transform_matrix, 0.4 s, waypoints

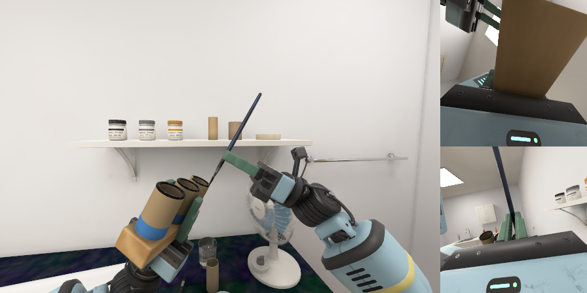R 564 -19 1266, 0 87 49, 100 0 -2, 8. L 502 67 1206, 0 -45 89, 29 85 44, 50. Base. Head 0 4. Camera 227 0 1310, 100 0 -7, 0 -100 0
right matrix: 0.015 1.000 0.004 0.564 -0.495 0.004 0.869 -0.019 0.869 -0.015 0.495 1.266; gripper: 0.008
left matrix: 0.958 0.285 0.002 0.502 -0.253 0.854 -0.455 0.067 -0.132 0.435 0.891 1.206; gripper: 0.050
base: 0.000 0.000 0.000
head: 0.001 0.069

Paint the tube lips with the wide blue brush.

right matrix: 0.009 1.000 0.007 0.562 -0.491 -0.002 0.871 -0.018 0.871 -0.011 0.491 1.265; gripper: 0.000
left matrix: 0.957 0.290 -0.009 0.501 -0.262 0.852 -0.453 0.066 -0.124 0.435 0.892 1.208; gripper: 0.040
head: 0.000 0.070
